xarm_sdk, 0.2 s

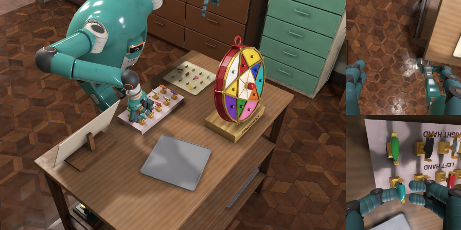R 423 -363 55, 4 25 -97, 14 96 26, 16, tips 0 -17 129, 12 16 131, -12 16 131. L 362 379 211, 1 0 -100, 0 -100 0, 126, tips 0 75 145, 12 -74 147, -12 -74 147. Base. Camera 1063 -1255 1090, -35 64 -68, 87 50 2
right.set_servo_cartesian([423.4, -363.0, 55.2, 165.1, 0.3, 171.4])
right.set_gripper_position(110)
right.move_thumb(0.0, -17.2, 129.2)
right.move_index(11.5, 16.5, 131.0)
right.move_middle(-11.5, 16.1, 130.8)
left.set_servo_cartesian([361.8, 378.7, 210.8, 179.9, -0.5, 0.0])
left.set_gripper_position(850)
left.move_thumb(0.0, 75.1, 145.4)
left.move_index(11.5, -74.1, 146.5)
left.move_middle(-11.5, -74.1, 146.5)
base.move(0.0, 0.0, 0.0)

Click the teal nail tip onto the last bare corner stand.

right.set_servo_cartesian([423.7, -361.9, 56.5, 165.1, 0.3, 171.4])
right.move_thumb(0.0, -16.8, 129.1)
right.move_index(11.5, 16.7, 130.9)
right.move_middle(-11.5, 15.3, 130.7)
left.set_servo_cartesian([361.8, 378.6, 210.8, 179.9, -0.5, 0.0])
